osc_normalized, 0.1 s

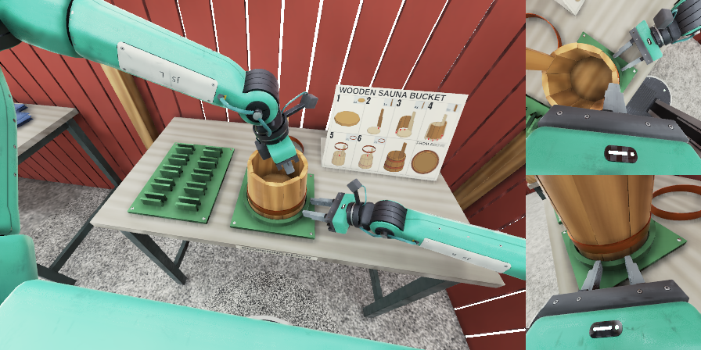R 503 -82 848, 36 80 -48, 91 -41 -1, 44. L 492 1 1022, 15 -33 -93, -92 -40 0, 0. Base. Camera 130 11 1389, 66 10 -74, 15 -99 0

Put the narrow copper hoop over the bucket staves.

[-0.005, -0.012, 0.019, -0.007, 0.007, 0.007, 0.21, 0.037, 0.030, 0.004, -0.013, -0.009, 0.014, 1.00, 0.000, 0.000, 0.000]
